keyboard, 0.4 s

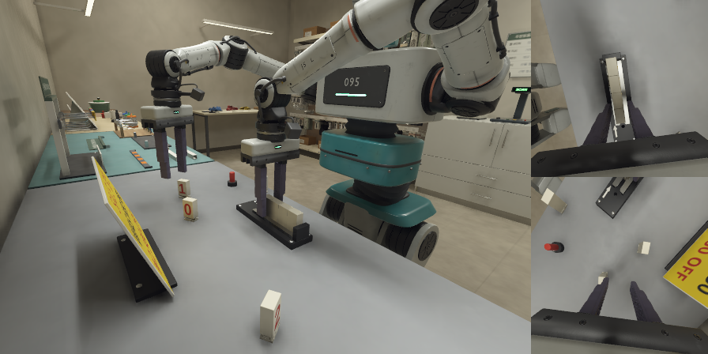R -238 205 648, 0 100 0, -41 0 -91, 50. L 15 264 552, 0 100 0, -81 0 -58, 37. Base. Camera 303, 1 32 95, 100 -2 0

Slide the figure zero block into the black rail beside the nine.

R> d7 f2 s10 L> r14
